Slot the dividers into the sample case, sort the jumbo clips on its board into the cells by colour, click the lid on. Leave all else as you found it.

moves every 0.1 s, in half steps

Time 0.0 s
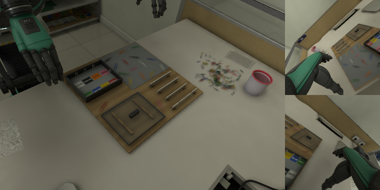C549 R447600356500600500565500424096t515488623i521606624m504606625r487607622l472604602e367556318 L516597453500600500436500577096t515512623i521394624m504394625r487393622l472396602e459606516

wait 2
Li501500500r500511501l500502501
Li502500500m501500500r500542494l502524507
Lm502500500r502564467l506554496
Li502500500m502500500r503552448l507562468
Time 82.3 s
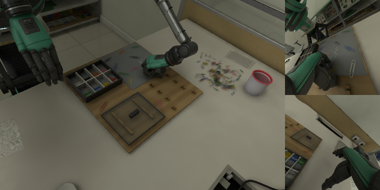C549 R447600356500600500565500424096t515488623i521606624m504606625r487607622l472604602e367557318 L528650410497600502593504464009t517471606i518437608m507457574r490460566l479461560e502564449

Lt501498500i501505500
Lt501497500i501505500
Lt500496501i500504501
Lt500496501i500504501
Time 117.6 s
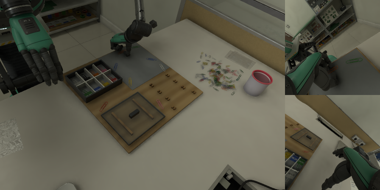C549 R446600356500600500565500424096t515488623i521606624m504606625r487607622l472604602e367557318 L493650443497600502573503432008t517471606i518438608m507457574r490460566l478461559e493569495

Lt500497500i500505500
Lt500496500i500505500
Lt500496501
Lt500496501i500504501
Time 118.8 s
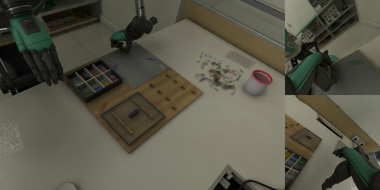C549 R447600356500600500565500424096t515488623i521606624m504606625r487607622l472604602e367557318 L492644442497600502576503435000t518466606i519444608m507456570r490460562l479460556e492570497

L471426453499454502500m500500497r500500497l500500498
L462436439499440502500
L460450431499432502500m500500497r500499497l500499498
L457468427501426503500
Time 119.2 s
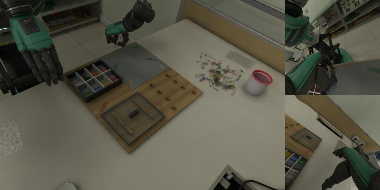C549 R447600356500600500565500424096t515488623i521606624m504606625r487607622l472604602e367557318 L487632433497600501592503462000t518466606i519444608m507456567r490460559l479460554e492569498

L456480425499424502500m500500497r500499498l500499498
L454490424500422500500
L454498425497422501500m500499498r499499498l500499498
L455510426497422501500
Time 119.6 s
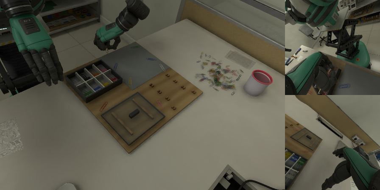C549 R447600356500600500565500424096t515488623i521606624m504606625r487607622l472604602e367557318 L476629416496600500598504519001t518466606i519444608m507456564r490459557l478459552e492570498

L456522425497424501500
L460538431499430502500
L466552441497442501500
L476554460498460499500e508496486
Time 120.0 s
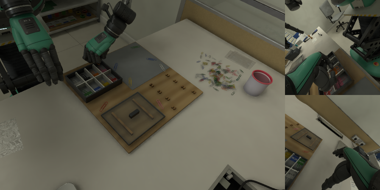C549 R447600356500600500565500424096t515488623i521606624m504606625r487607622l472604602e367557318 L468635403496600498578504562001t518466606i519444608m507455563r490458556l478458551e492569497

Re497494501 L486544479498478499500e506504489
L495528493e502506496
Le499502502
hold
